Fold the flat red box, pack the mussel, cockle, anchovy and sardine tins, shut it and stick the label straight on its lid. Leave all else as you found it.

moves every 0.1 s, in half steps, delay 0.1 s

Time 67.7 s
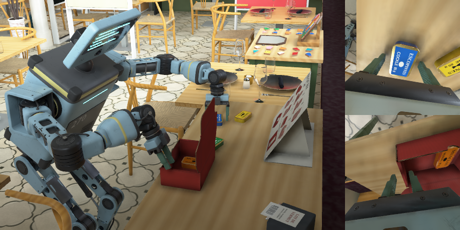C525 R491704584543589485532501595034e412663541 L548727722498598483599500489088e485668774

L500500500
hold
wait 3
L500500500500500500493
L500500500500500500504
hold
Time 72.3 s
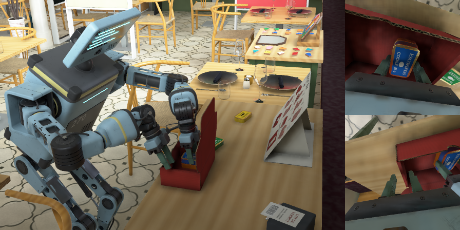C525 R491704584543589485532501595034e411663541 L514721619516598494532501595057e500670699

L500502500502500500515
hold
hold
hold
L500486500
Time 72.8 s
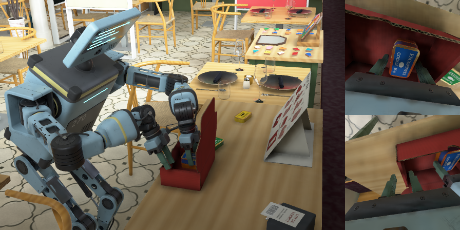C525 R491705584543589485532501595034e411663541 L514721619516599495532500595072e500670699

L500462500
L500432504500502500516
L503406512500506500500e509448512
L510402532500520500500
L517416559500542500500
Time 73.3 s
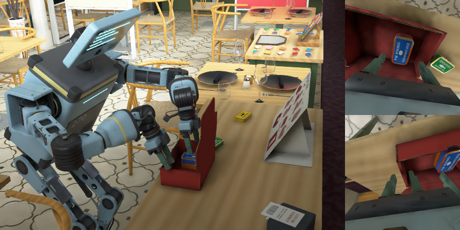C525 R491705584543589485532501595034e411663541 L514705621516598494536500593088e501663700

L520438577500556500500
L520452581500564502500
L520462577500566502500
L518472575500568500500e502490578
L518486573502568500500e498494574
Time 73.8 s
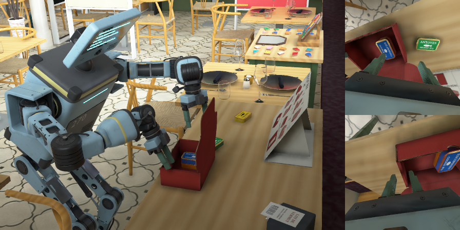C525 R491704584543589485532501595034e411663541 L520690641510598486580500560088e504657721

L519496569502566500500
L521508561500566502500
L525518553500568502500
L528532543500568500500
L530544531500568500500
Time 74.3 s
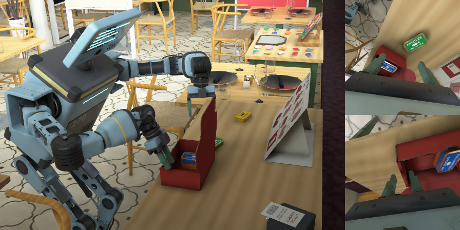C525 R491704584543589485532501595034e411663541 L526691658499598482600500500088e503658738

L535558516500568500500
L540574502500568498500e503522480
L538576492502560498500
L531562486500546498500
L521540487500528500500
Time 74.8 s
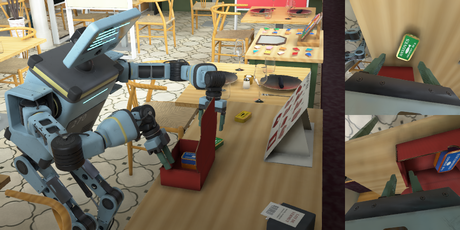C525 R491704584543589485532501595034e411663541 L535709660490598486582500443088e503665735

L510516496500512500500
hold
hold
L500500500
L500510500
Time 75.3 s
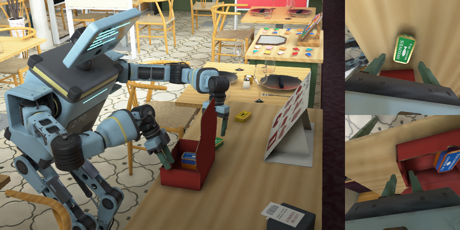C525 R491704584543589485532501595034e411663541 L537712659488598487577500436088e503667732

L500526500500502500500
L502544502500504500500
L502558502
L502558502500502500500
L500542500
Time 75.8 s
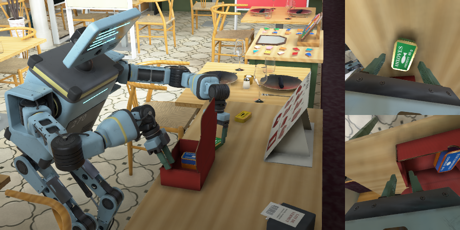C525 R491704584543589485532501595034e411663541 L538723659488598487576500435088e503671732

L500522500
L500508500
hold
L500500500500500500463
hold
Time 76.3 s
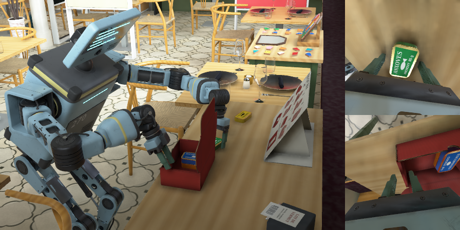C525 R491704584543589485532501595034e411663541 L538727660488598487575500434088e502674732

hold
hold
hold
hold
L500500500500500500493
L500500500500500500504
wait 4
R481492489 L500472500
R457484476 L494442500500496500500e504470508
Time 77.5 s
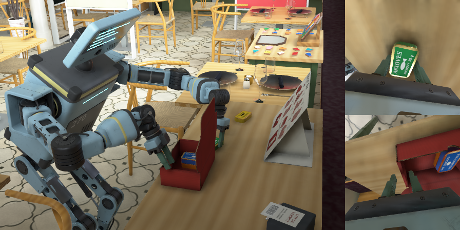C525 R491704584543589485532501595034e411663541 L538727660488598487575500434057e502674731

R430484467502502500500 L468416500500480498500e503462526
R414494464 L442408499500462500500e498466540
R422506470500500500500 L433418491500444500500e498472532
R445516481 L437434477500430500500e501476512
R474516491 L444448461500426502500
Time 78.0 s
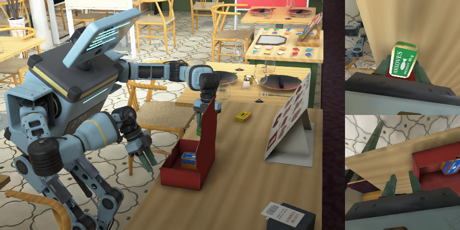C525 R473702576543589485533500595034e394662532 L527707659493598484590499457057e502666738

L449450446500426502500
R500500500 L453456432500426500500
L456464422500426500500
L462476410498426500500e504476410
L467486401498426500500
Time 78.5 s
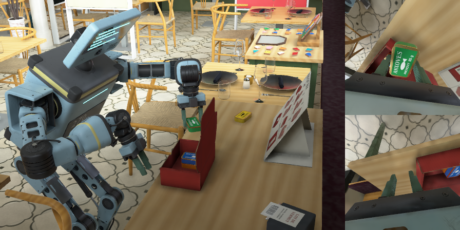C525 R470704575543589485533500595034e391663531 L514694643505599484597499526057e504660727

L473498393500426500500
L478510387500426500500
L482526385498428500500
L487538389498434500500e456502382
L492538408498448498500
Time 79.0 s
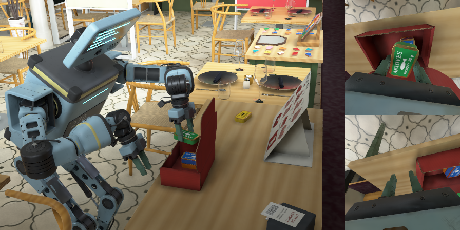C525 R470704575543589485533500595034e391663531 L506695614514599491558500582057e499657694

L495528436498464498500
R500500502 L498516468498482500500
hold
L502500502500500500500
hold
